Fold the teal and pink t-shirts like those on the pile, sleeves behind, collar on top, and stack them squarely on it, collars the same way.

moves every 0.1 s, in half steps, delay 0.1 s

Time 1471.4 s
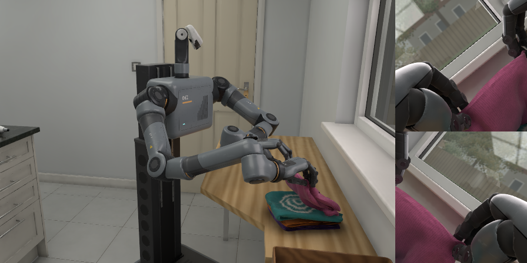C515 R585604499559576527570436531000t517545620i525560625m506559625r487551621e471601525 L581602538562577483426564521001t518457621i525439625m506440626r487449621e580587628

R477514496 L477514496
R475516496 L477516496
R477518496 L475516496
R479518496 L477518498
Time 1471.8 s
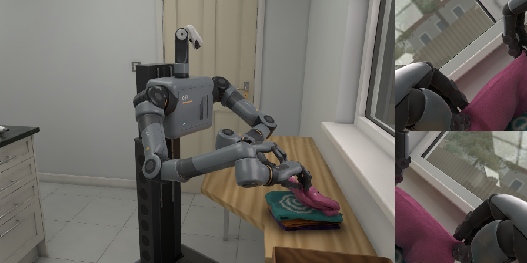C515 R580607498559577526570436532000t517545620i525560625m506559625r487551621e466603526 L576605537562577483426564521001t518457621i525439625m506440626r487449621e577589625

R479520496 L479520498
R481522497502500498500 L482522499
R483522497 L484522499500500498500
R487520498 L486520498
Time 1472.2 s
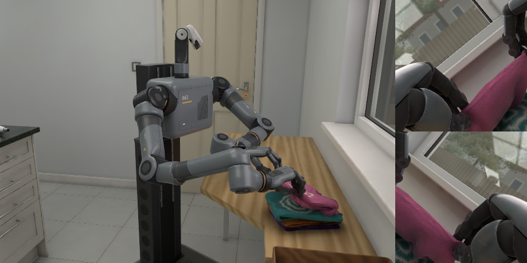C515 R576611497559576526569435532000t517545620i525560625m506559625r487551621e463605527 L571609536562576483426564521001t518457621i525439625m506440626r487449621e574592624

R489520498 L487518498
R491518497 L492516499
R494512499500500498500 L494514499
R496506501 L496508501498500498500
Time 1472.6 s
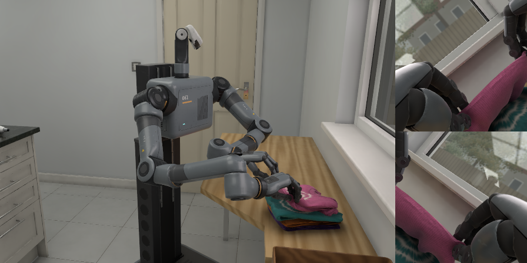C515 R573616497559576527569435531000t517545620i525560625m506559625r487551621e461606528 L569613536563576483427565521001t518457621i525439625m506440626r487449621e571594623

hold
L500500502500500500500
hold
hold
